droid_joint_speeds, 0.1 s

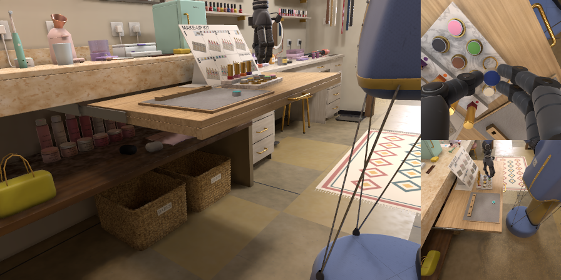R joints 123 44 -113 138 -72 17 55, 521 -186 928, -2 3 -100, -60 80 4, 19, tips 0 -23 176, 15 19 178, -15 20 178. Torso joints 566. Base. Camera 164 985 987, 44 -84 -31, -89 -44 -7

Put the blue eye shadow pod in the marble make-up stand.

[-0.22, -0.07, -0.08, 0.01, 0.02, -0.32, 0.03, 0.97, 0.000, 0.000, 0.000, 0.000, 0.000, 0.000, 0.000, 0.000, 0.000, 0.000, 0.000, 0.000, 0.00]
